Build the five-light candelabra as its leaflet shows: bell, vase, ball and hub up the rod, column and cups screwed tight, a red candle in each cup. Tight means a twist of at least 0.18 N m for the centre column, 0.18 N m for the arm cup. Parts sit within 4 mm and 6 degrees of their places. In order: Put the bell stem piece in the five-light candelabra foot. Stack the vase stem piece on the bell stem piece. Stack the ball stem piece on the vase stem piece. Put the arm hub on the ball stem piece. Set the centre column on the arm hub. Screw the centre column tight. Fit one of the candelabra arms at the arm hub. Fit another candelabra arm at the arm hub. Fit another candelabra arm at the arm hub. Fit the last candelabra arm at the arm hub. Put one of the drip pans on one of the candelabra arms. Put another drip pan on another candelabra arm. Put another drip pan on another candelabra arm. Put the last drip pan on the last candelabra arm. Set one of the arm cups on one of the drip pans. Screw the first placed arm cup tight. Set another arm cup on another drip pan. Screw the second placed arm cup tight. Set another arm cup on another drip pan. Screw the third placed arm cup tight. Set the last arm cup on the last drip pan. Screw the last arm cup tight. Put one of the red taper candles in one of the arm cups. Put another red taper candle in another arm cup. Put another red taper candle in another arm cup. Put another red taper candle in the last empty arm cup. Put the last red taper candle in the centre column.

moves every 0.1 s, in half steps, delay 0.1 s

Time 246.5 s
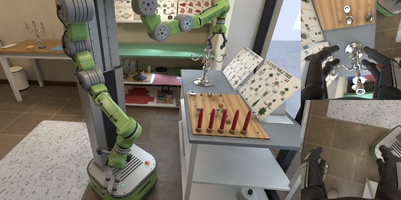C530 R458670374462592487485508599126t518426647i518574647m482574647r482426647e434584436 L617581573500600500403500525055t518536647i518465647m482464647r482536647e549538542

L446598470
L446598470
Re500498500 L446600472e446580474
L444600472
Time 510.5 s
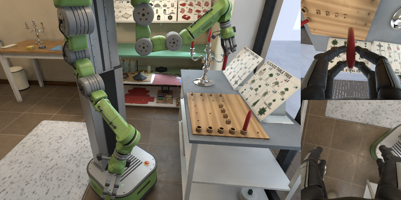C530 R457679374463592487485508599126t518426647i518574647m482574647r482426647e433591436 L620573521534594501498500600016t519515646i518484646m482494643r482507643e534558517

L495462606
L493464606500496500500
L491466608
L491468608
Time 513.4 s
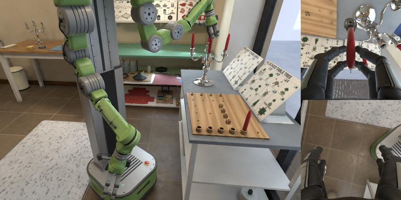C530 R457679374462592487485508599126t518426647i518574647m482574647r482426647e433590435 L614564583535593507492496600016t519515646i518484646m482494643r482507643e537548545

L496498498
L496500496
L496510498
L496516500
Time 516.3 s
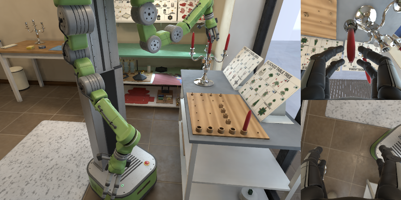C530 R457679374462592487485508599126t518426647i518574647m482574647r482426647e433590435 L613567582535593507492496600031t519523647i518476647m482477646r482523646e536550544

L507420484
L518422471
L532432446
L543446423
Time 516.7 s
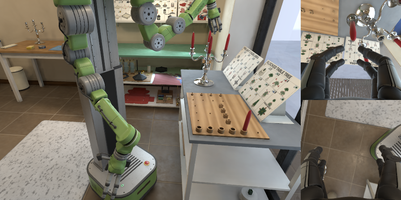C530 R457679374462592487485508599126t518426647i518574647m482574647r482426647e433590435 L616551579535593507492496600031t519523647i518476647m482477646r482523646e540538544

L542468405498500500500
L537486394
L529504390
L523518389
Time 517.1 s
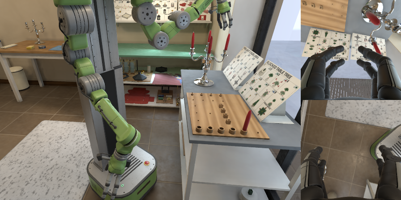C530 R457679374462592487485508599126t518426647i518574647m482574647r482426647e433590435 L625544561534594506492496600031t519523647i518476647m482477646r482523646e545531536

L517532393
L511540394
L507548396498500500500
L504554400
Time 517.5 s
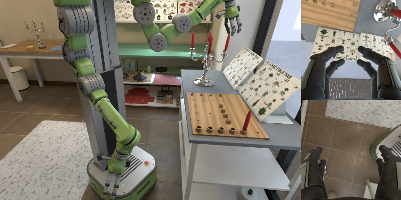C530 R457679374462592487485508599126t518426647i518574647m482574647r482426647e433590436 L629550538535594507492496600031t519523647i518476647m482477646r482523646e545536525

L502558402
L502560404498502500500
L500562404
L500564406498500500500
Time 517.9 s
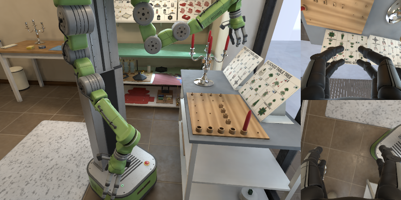C530 R457679374462592487485508599126t518426647i518574647m482574647r482426647e433590436 L630563517535594506492497600031t519523647i518476647m482477646r482523646e543544515

L498566404
L500564404498500500500
L500566406
L500564408
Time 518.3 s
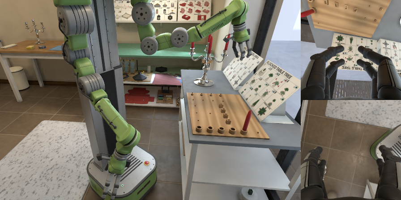C530 R457679374462592487485508599126t518426647i518574647m482574647r482426647e433590436 L631577497534594505492497600031t519523647i518476647m482477646r482523646e541552507

L500566408
L500566408
L500566408
L498566408496500500500
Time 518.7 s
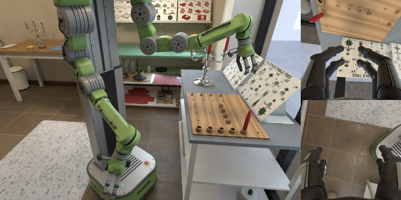C530 R457679374462592487485508599126t518426647i518574647m482574647r482426647e433590436 L632591478534594505492497600031t519523647i518476647m482477646r482523646e541557499

L498566406
L498566408
L500564408
L498564410
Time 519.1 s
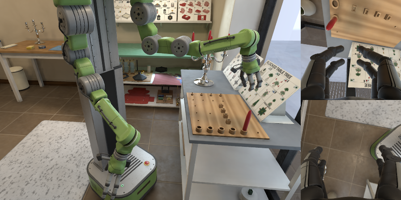C530 R457679374462592487485508599126t518426647i518574647m482574647r482426647e433590436 L632605458533594504491498600031t519523647i518476647m482477646r482523646e543559490

L499556422
L498542440
L498522468
hold
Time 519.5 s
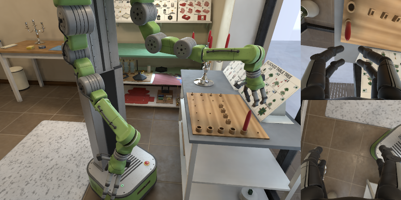C530 R457679374462592487485508599126t518426647i518574647m482574647r482426647e433590436 L632617441534594504491498600031t519523647i518476647m482477646r482523646e546559481

hold
L500496504498502500500
hold
hold
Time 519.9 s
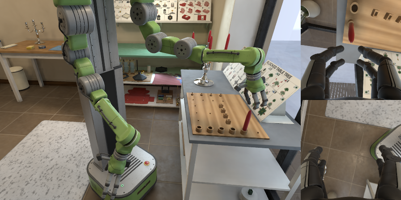C530 R456679374463592487485508599126t518426647i518574647m482574647r482426647e433590436 L632618440534594503492499600031t519523647i518476647m482477646r482523646e546559481

hold
hold
hold
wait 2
L500512504
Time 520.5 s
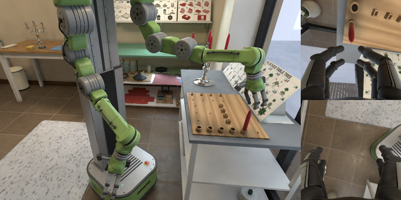C530 R456679374462592487485508599126t518426647i518574647m482574647r482426647e433590436 L632618440534594503492499600031t519523647i518476647m482477646r482523646e546559481

L500528504
L498546504
L498556502498498498500
L498560502
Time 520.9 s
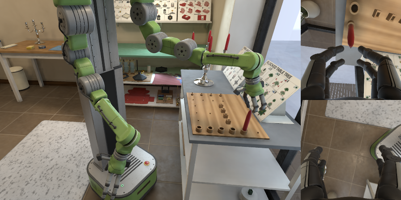C530 R456679374462592487485508599126t518426647i518574647m482574647r482426647e433590436 L632625440534594503492499600031t519523647i518476647m482477646r482523646e546561481

L498556502t500497500i500503500m500502501r500498501
L498544502t500491500i500509500m500507501r500493501
L496532502t500498500i500503500m500501500r500499500
Lt500495498i500508497m500508497r500492497
